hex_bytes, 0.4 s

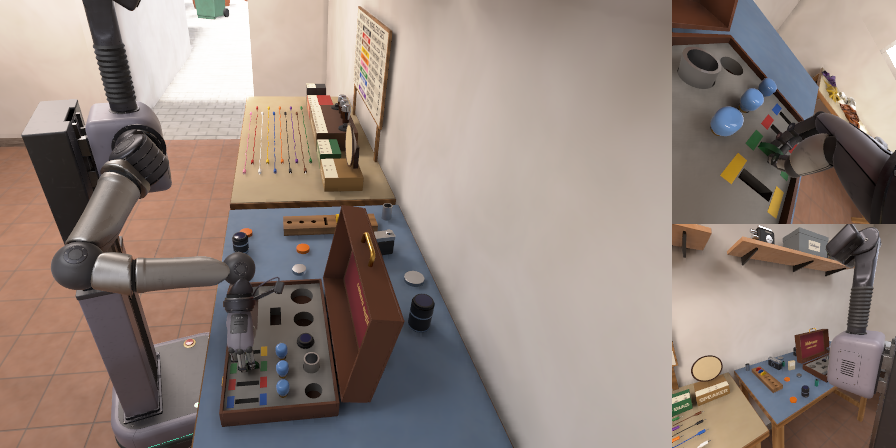R -155 753 585, 3 100 -4, 9 -4 -100, 5, tips 12 30 104, 20 47 105, 5 47 105, -9 36 47. Base. Camera 803, 2 56 83, 100 -4 0

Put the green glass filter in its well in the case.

7FE7FF808800800800CF57FD7B180980285E8068018578078007EA819800800800
